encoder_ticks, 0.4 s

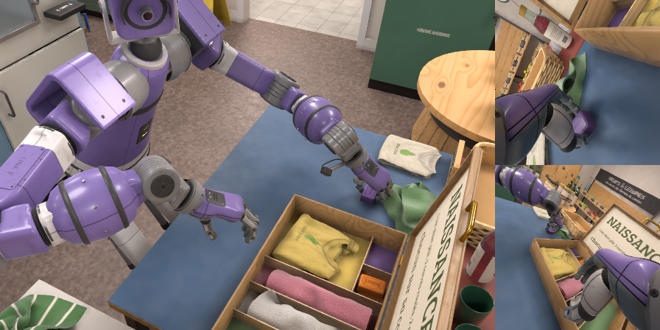R joints 71 83 -43 142 70 -54 26, 398 -191 990, 8 7 -99, 81 57 11, 52, tips 15 13 124, 21 80 125, 4 81 126, -13 81 122. L joints 73 33 -52 87 18 -80 27, 610 229 825, -3 40 -92, -99 10 7, 32, tips 17 -25 124, 21 -72 125, 4 -71 125, -12 -67 121. Torso joints 417. Base. Camera 694 -704 1699, -33 67 -66, 89 45 0
2850,2994,1560,3663,2845,1431,2348,52,15,13,124,21,80,125,4,81,126,-13,81,122,2877,2420,1461,3043,2253,1142,2353,32,17,-25,124,21,-72,125,4,-71,125,-12,-67,121,417,0,0,2048

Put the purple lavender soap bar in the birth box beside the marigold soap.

2850,2995,1560,3663,2845,1432,2348,52,15,13,124,21,80,125,4,81,126,-13,81,122,2879,2422,1463,3051,2257,1133,2353,19,16,-34,122,21,-64,124,4,-66,124,-12,-66,121,417,0,0,2048
